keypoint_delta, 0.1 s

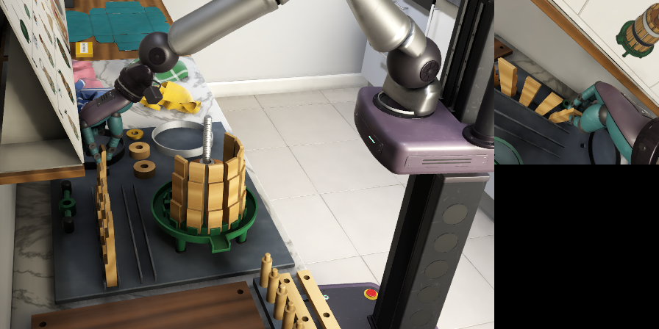R -246 637 990, -3 100 -1, -95 -4 -30, 3, tips 15 35 124, 27 52 126, 5 53 124, -9 40 62, -20 38 54. Base. Camera 791, 4 54 84, 100 -7 0

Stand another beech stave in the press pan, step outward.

R523475506480500494488498499t503528488i494486494m500489494r500500500l500500500
